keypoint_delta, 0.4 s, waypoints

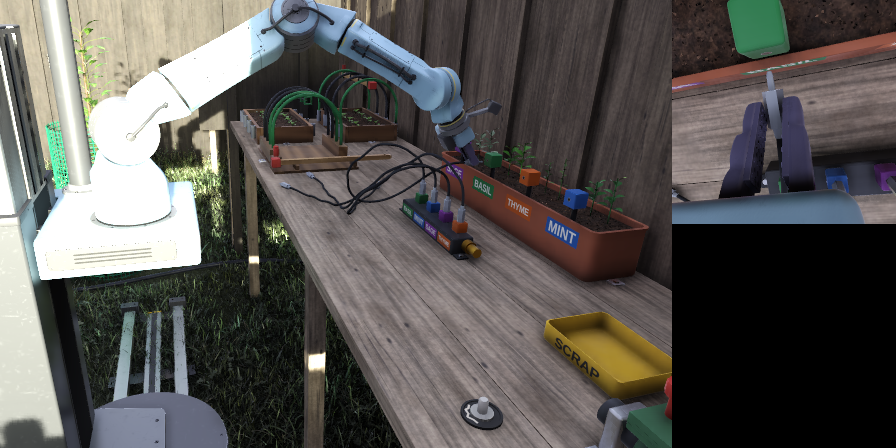R 319 306 1177, 54 82 18, 29 2 -96, 13. Base. Camera 448, 1 37 93, 100 -3 0

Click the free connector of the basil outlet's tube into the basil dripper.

R507497499502500491495499515 B500500500
